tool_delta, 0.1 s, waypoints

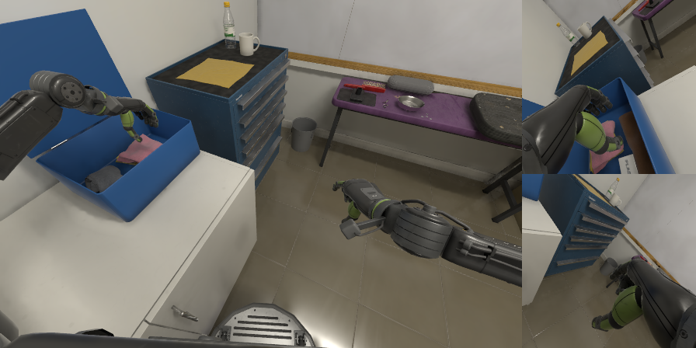R 217 457 291, -7 96 28, -12 -28 95, 54, tips 15 -1 125, 15 94 125, 7 43 74, -10 41 66, -21 39 60. L -359 373 508, 3 99 10, -33 10 -94, 55, tips 15 -12 124, 21 -82 125, 4 -82 126, -13 -82 122, -27 -85 110. Base. Head 3 49. Camera 582, 0 75 66, 100 0 0

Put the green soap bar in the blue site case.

R499500500500500500499i500499500r500500500l501500500 L501499500500500500501t500501500i500498500m500500500r500500500l500500500 B500500500 E495498
